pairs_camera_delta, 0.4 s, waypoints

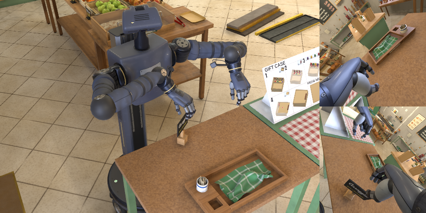R 113 30 1516, 7 80 60, 93 17 -33, 30, tips 15 24 125, 21 69 125, 4 70 125, -12 70 122, -28 72 110. L 359 -29 1574, 3 78 62, -35 -58 74, 17, tips 15 -24 124, 15 -69 125, 7 -43 74, -10 -40 66, -21 -39 59. Base. Camera 1169, -3 -78 -62

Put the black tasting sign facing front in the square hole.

R: position x=-5 y=-11 z=+16 rotation rx=+0.5 ry=-1.0 rz=-0.8 grip=+1 thumb thumb_x=+0 thumb_y=+0 thumb_z=+0 index index_x=+0 index_y=+0 index_z=+0 middle middle_x=+0 middle_y=+0 middle_z=+0 ring ring_x=+0 ring_y=+0 ring_z=+0 little little_x=+0 little_y=+0 little_z=+0 | L: position x=+0 y=+0 z=+0 grip=+1 thumb thumb_x=+0 thumb_y=+0 thumb_z=+0 index index_x=+0 index_y=+0 index_z=+0 middle middle_x=+0 middle_y=+0 middle_z=+0 ring ring_x=+0 ring_y=+0 ring_z=-1 little little_x=+0 little_y=+0 little_z=+0 | base forward=+0 left=+0 turn_left=+0.0
